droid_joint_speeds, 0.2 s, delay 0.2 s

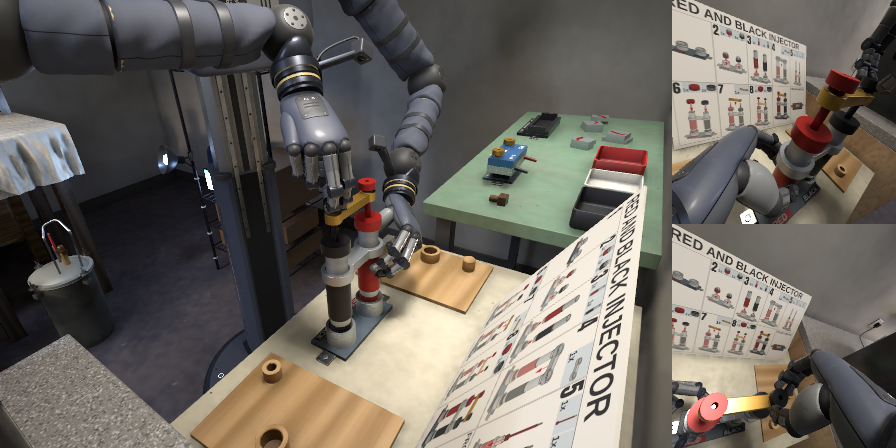R joints 74 24 -96 118 36 -96 105, 460 -33 259, 0 0 -100, 98 -17 0, 19, tips 15 29 124, 24 63 126, 6 62 125, -10 43 56, -22 41 51. L joints 8 41 -56 102 -8 -13 109, 426 48 106, 7 -82 -57, -100 -9 0, 30, tips 15 -26 124, 24 -70 125, 5 -71 125, -10 -43 56, -22 -42 51. Torso joints 848. Base. Camera 883 -253 475, -78 41 -47, 49 87 -6

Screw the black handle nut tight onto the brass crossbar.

[0.27, 0.64, -0.27, 0.17, 0.05, 1.71, -1.74, 0.72, -0.001, -0.018, 0.002, 0.000, 0.020, 0.001, 0.000, 0.020, 0.002, 0.000, 0.000, 0.000, 0.000, 0.000, 0.000, -0.01, -0.01, 0.00, -0.02, -0.01, 0.02, 0.00, 0.85, 0.000, 0.000, 0.000, 0.000, 0.000, 0.000, 0.000, 0.000, 0.000, 0.000, 0.000, 0.000, 0.000, 0.000, 0.000, 0.006, 0.000, 0.000, 0.00]
